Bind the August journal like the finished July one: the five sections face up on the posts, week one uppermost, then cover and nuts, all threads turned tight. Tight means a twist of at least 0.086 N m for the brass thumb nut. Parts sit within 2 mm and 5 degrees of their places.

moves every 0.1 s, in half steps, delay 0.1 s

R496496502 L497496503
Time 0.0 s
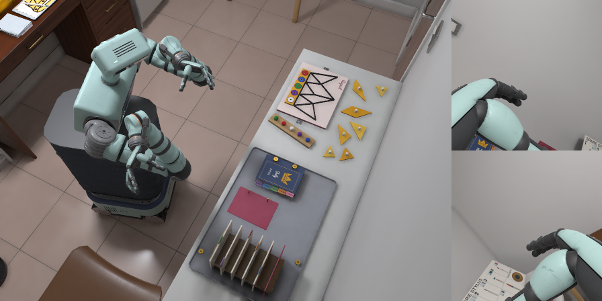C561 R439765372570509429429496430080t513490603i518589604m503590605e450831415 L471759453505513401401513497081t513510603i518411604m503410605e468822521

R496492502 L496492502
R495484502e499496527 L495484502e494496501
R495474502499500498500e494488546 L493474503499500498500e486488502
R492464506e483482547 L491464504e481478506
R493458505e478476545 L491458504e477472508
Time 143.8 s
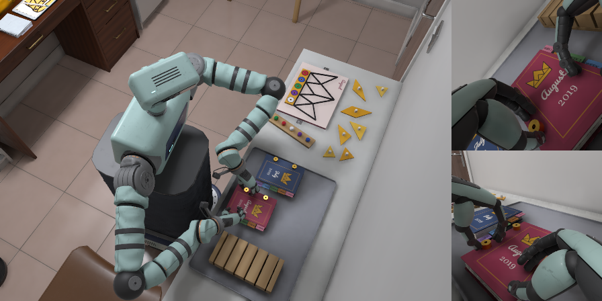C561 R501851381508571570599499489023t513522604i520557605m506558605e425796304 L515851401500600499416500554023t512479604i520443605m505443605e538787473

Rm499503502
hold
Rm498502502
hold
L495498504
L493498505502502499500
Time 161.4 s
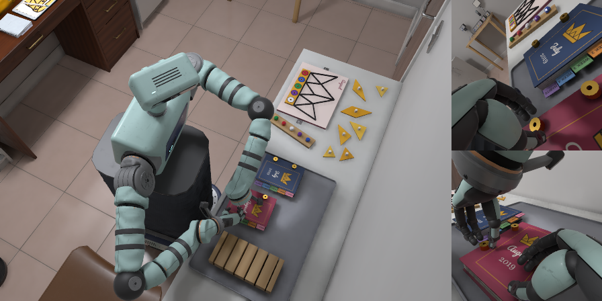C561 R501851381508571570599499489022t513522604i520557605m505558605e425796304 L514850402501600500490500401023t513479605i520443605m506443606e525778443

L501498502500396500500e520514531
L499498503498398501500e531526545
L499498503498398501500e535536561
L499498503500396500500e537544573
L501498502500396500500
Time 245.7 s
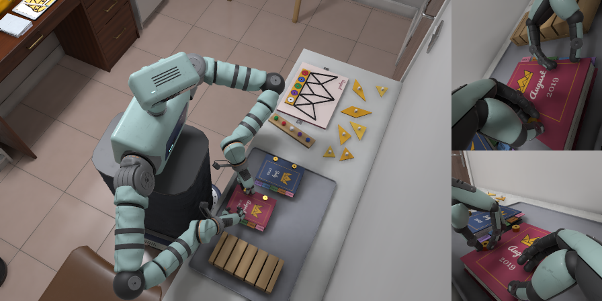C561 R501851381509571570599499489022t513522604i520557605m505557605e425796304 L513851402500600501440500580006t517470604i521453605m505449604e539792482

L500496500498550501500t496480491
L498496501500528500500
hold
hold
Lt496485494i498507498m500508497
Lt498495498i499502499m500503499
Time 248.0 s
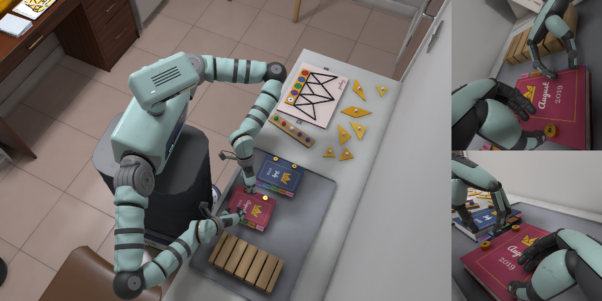C561 R501851381509571570599499489022t513522604i520557605m505557606e425796304 L516844401500600500460500592023t513478604i520444605m505443605e540784488

L520498491500464500500
L520498491499464498500
L521498493499462498500e497494469
L521500493500462500500e497492469
L521500493500464500500
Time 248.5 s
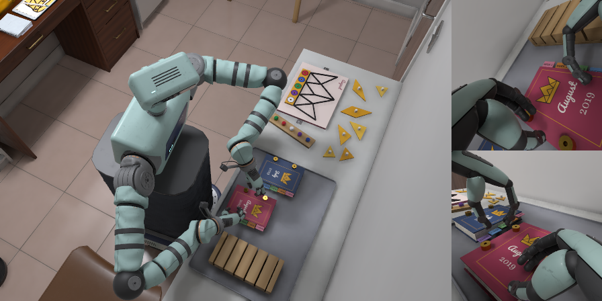C561 R501851381509571570599499489022t513522604i520557605m505558605e425796304 L521844398500600500430500572023t513478604i520444605m505443605e539784481

L522498490500464500500
Rm499509503 L522498490500464500500
L521500493499464498500
L521500493499464498500
L523502492502464499500
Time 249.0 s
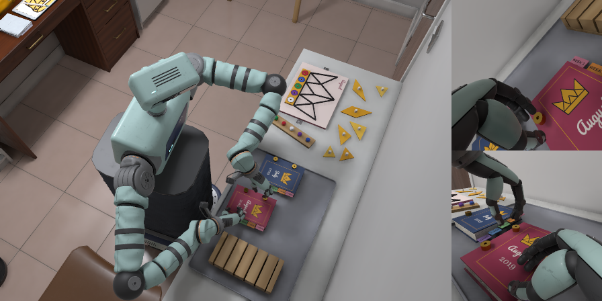C561 R501851381509571570599499489022t513522604i520557605m505558605e425796304 L528844395500600500410500544023t513478604i520444605m505443605e538782472

L518504492500470500500
L515504494500478500500
L508500499500486500500
L503498501
hold
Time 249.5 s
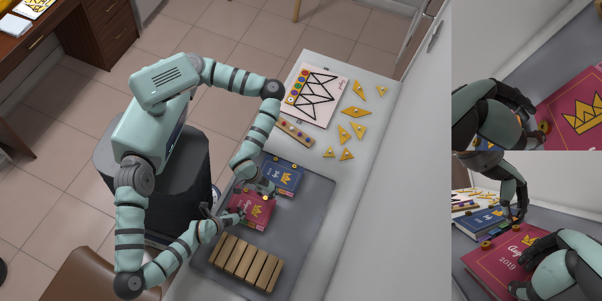C561 R501851381509571570599499489022t513522604i520557605m505558605e425796304 L531845394500600500403500523023t513478604i520444605m505443605e536782466

hold
L501508502
Rm499509504 L501518502
L501520502
L501516502
Rm499509503 L499512503
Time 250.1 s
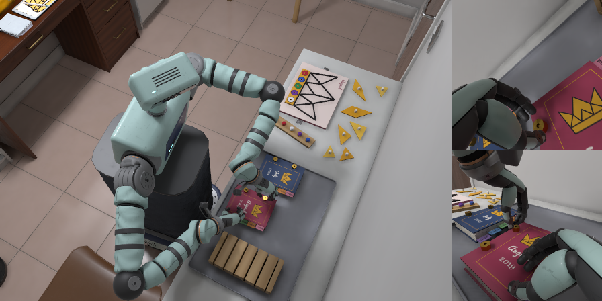C561 R501851381509571570599499489022t513522604i520557605m505557605e425796304 L532849394500600500403500523023t513478604i520444605m505443605e536784466

L499508503
hold
L501500502
hold
hold
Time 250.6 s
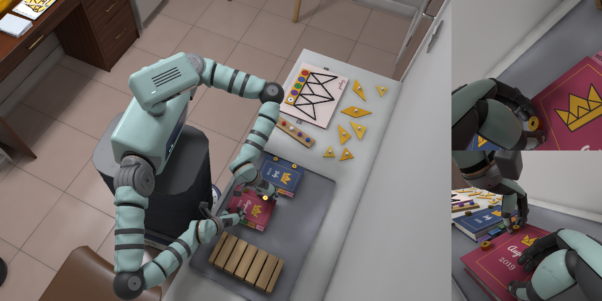C561 R501851381509571570599499489022t513522604i520557605m505557606e425796304 L532851394500600500403500523023t513478604i520444605m505443605e536786466

L498496501t500498500i500501500m500502500
L497496499497500499500t500495500i500503500m500504500
Lm500504500
Lt500496500i500503500m500504500
Lt500496500i500503500m500504500
Lt500501500i500503500m500502500
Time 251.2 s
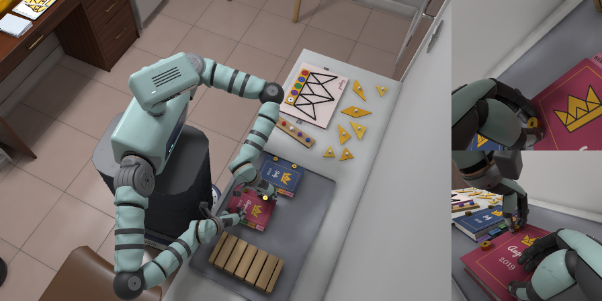C561 R501851381509571570599499489022t513522604i520557605m505557606e425796304 L531851393500600499403500523015t513474604i520447605m505447605e536786465

L501498502i500503500m500499500
Rm499509502 Li500504501
L501498502500502500500i500504500
L499498503500514500500t500495499i500500499m500503499
L499498503500530500500t501489497i499502498m500506498
L499498503500550500500t501488497i499503498
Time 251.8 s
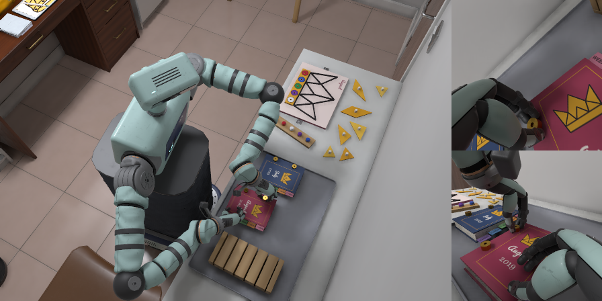C561 R501851381509571570599499489022t513522604i520557605m505557605e425796304 L532851393500600499404501528014t513475604i520451605m505447605e536786467

L499498503500566500500t501489497i499504499m500506498
L501496502498574501500t500488496i499505498m500507497e512498558
L501498502498574501500t499486495i499506498m500508497
L501496502500562500500t499484494i499508497
L501496502500548500500t498482493i499508497m500509496
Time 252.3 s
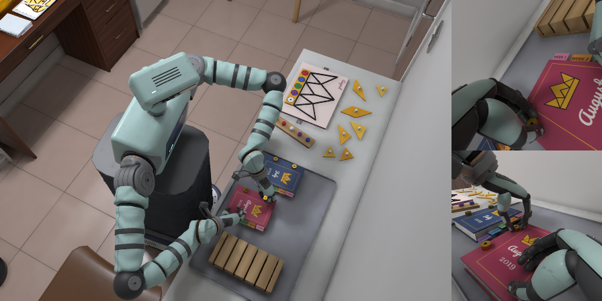C561 R501851381509571570599499489022t513522604i520557605m505558605e425796304 L531851393500600500436500577008t516471604i519451604m505449605e539787480

L501496502498528501500t497481492i499508497m499510495
Rm499508503 Lt496482492
Lt495482492
Lt494483492
Rt500496500i500504500m499512503 Lt496487495i499504498m501508496
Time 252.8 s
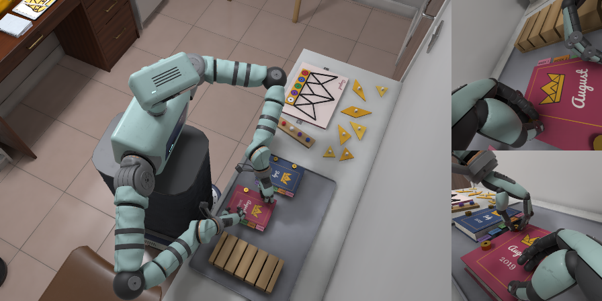C561 R501851381509571570599499489023t513522604i520557605m505558605e425796304 L531851393500600499456501590005t517469603i520453604m504449605e540786484

Rt500490500i500510500m499519502 Lt499496499i500501500m501503499
Rt500487500i500513500m499525501 Lt500501500i500499500m500499500
Rm499526500 Lt500501500i500499500
Rm498522499 Lt499501500i500498500m499498500
Lt499502500i500497500m500497500
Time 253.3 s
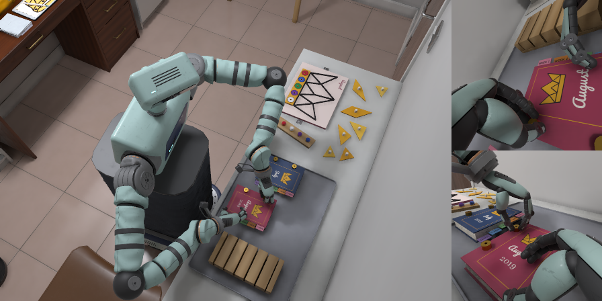C561 R501851381509571570599499489049t513510604i520569605m506575605e425796304 L531851393500600499455501589009t518471604i520452604m504448605e540786484

Rm497509499 Lt498506500i500493500m500494500
Rm497504500 Lt496514500i500487501m501489500
Rm497500501 Lt495521500i500482501m501484500
Rm497498501 Lt496516500i500485501
Rm497496501 Lt498509500
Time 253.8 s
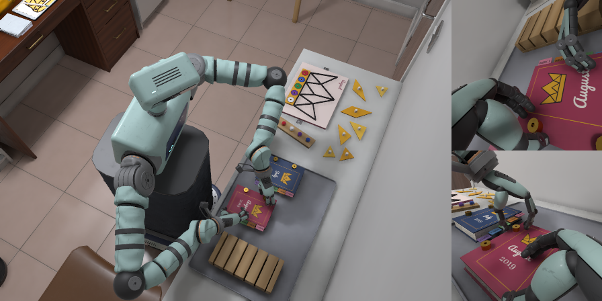C561 R501851381509571570599499489055t513508604i520570605m506582605e425796304 L532851393500600499455501589039t514487604i520436605m504434605e540786484

Rm497494501 Li500496500
Rm497492501 Lm501499500
Rm497491501
Rm497489501
Rm497488500 L498496501
R495500504m497486500 L498492501
R495494504m497486499 L497476503
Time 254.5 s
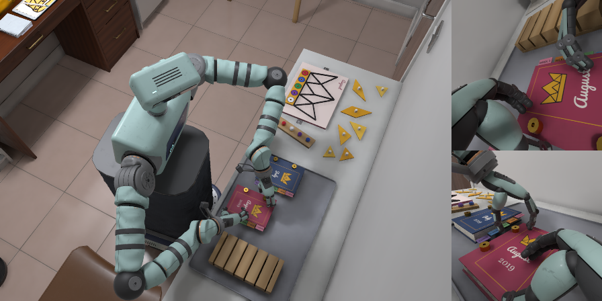C561 R502851381509571570599498489053t513508604i520570605m506578606e425796304 L532851393500600499455501589050t513492604i520430605m506429605e540786484

R496486502m497488499 L497458508497500499500
R497464497m499493499 L489444516493500494500
R498444495m501502500 L483438525486500489500
R496432486m502506500 L477436536478500485500
R495428478 L471436543476500484500
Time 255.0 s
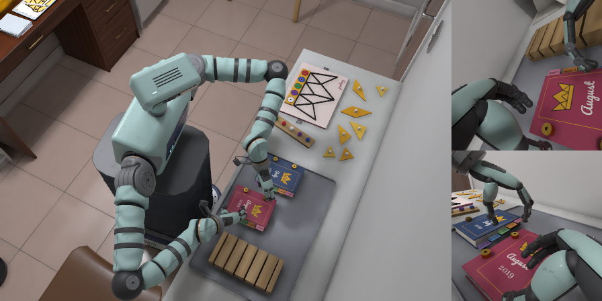C561 R501846380508571570599499489046t513508604i520570605m503564605e424789303 L530842395503600495455506589050t513492604i520430605m506429605e540780489

R495428474m501504500 L470440541476500484500
R495434474 L473446538478500485500e495496548
R496452480 L480460529484500488500e496494535
R497470488 L488476518490500493500
R498486496 L495488509495500498500
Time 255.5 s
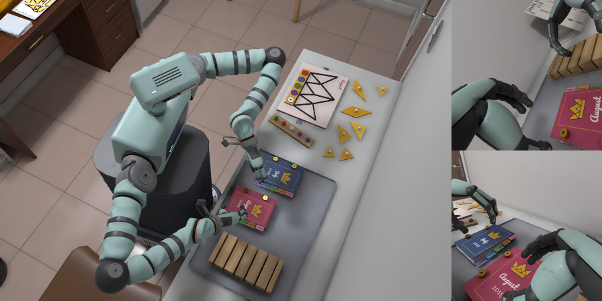C561 R500827373508571570599499489049t513508604i520570605m505570605e419769304 L523825405518595473458532585050t513492604i520430605m506429605e539779502

hold
R499498503 L498498501
hold
hold
hold
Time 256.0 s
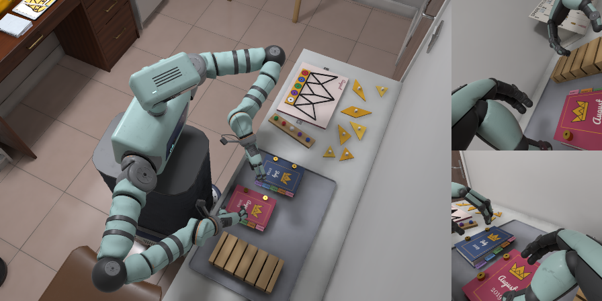C561 R501825372508571570599500489049t513508604i520570605m505570605e418767304 L523824406519594471458534584050t513492604i520430605m506429605e539779504

hold
hold
hold
hold
hold
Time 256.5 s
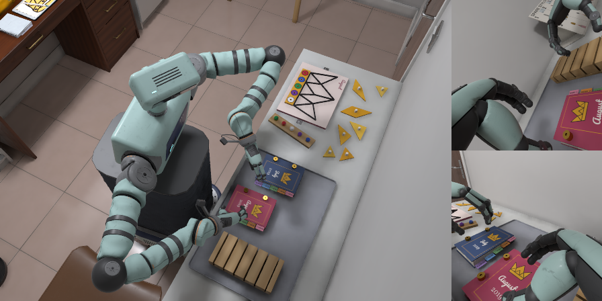C561 R500825372508571570599500489049t513508604i520570605m505570605e418767304 L523824406519594471458534584050t513492604i520430605m506429605e539779504

hold
hold
hold
hold
hold
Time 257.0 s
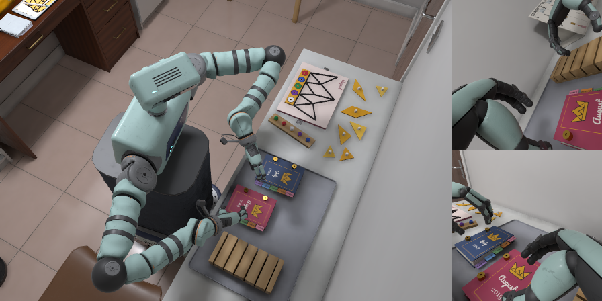C561 R500825372508571570599500489049t513508604i520570605m505570605e418767304 L523824406519594471458534584050t513492604i520430605m506429605e539779504

done
